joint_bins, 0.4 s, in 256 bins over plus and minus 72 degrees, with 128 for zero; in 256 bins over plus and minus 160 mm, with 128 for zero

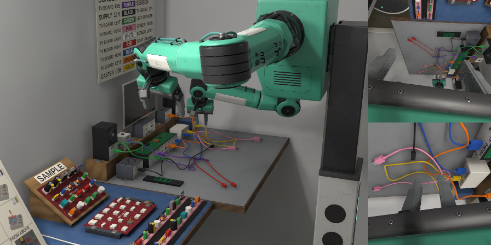R joints 8 28 -17 104 -1 -105 92, 505 -407 135, 10 -49 -86, 98 21 -1, 27. L joints 59 91 -66 134 108 -63 -60, 377 306 388, 3 -51 -86, 99 -10 10, 110. Torso joints 849. Base. Camera -227 1705 803, 34 -89 -29, -93 -36 1

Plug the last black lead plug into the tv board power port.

127 120 139 112 122 127 148 62 128 128 128 128 128 128 128 255 128 128 128 128
